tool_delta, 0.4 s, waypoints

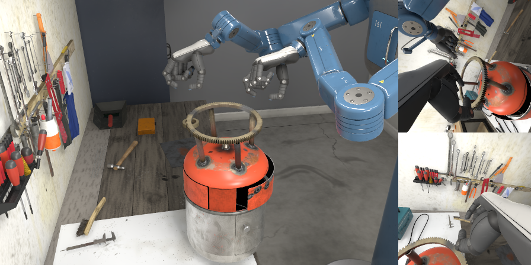R -74 538 1334, -16 92 -35, -96 -5 29, 21, tips 24 36 154, 24 97 156, 9 61 105, -14 57 94, -30 55 84. L 205 549 1256, -24 88 -42, 95 13 -27, 22, tips 24 -36 155, 24 -97 157, 9 -62 105, -14 -57 94, -30 -55 85. Camera 1218, -1 47 88, 100 3 0

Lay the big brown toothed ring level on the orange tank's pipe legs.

R492511486500500500499t500500500i500500500m500500500r500500500l500500500 L511499486500500500499t500499500i500500500m500500500r500500500l500500500
